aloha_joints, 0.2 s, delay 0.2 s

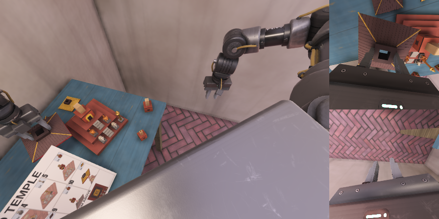R joints 91 66 -117 113 -66 -9 161, 401 -447 124, 0 0 -100, 45 89 0, 31. L joints 97 37 -113 97 -71 4 -13, 533 300 189, 0 0 -100, 30 -95 0, 52. Torso joints 834. Base. Camera 112 -31 715, 47 -24 -85, -46 -89 0
[1.699, 0.654, -1.969, 1.697, -1.241, 0.066, -0.229, 0.47, 1.583, 1.153, -2.036, 1.969, -1.145, -0.164, 2.816, 0.28, 0.834, 0.000, 0.000, 0.000]

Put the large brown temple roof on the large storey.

[1.765, 0.523, -1.983, 1.612, -1.245, 0.155, 0.034, 0.38, 1.582, 1.153, -2.036, 1.970, -1.145, -0.165, 2.817, 0.28, 0.835, 0.000, 0.000, 0.000]
